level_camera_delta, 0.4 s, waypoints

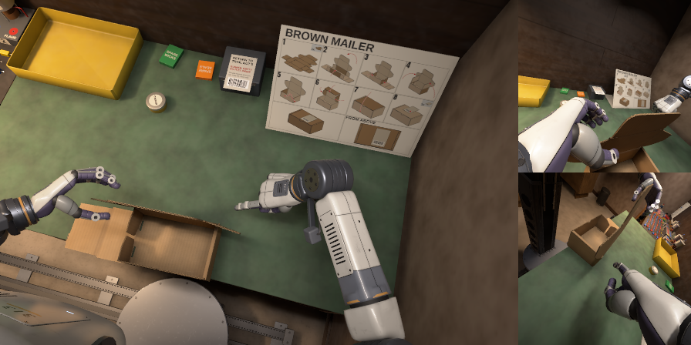R 57 851 207, 17 99 -2, -98 17 13, 0, tips 27 83 88, 27 143 97, 5 40 64, -10 38 58, -21 38 55. L -309 764 206, 83 54 -12, -21 12 -97, 51, tips 15 -12 125, 21 -78 125, 4 -79 125, -12 -80 122, -28 -82 110. Base. Camera 1871, 1 94 33, 100 -1 0

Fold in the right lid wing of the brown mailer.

R499501482500498501500t500500500i500500500m500499500r500499501l501500500 L525515496500500500481t500490500i500507500m500509500r500509500l500510500 B500500500
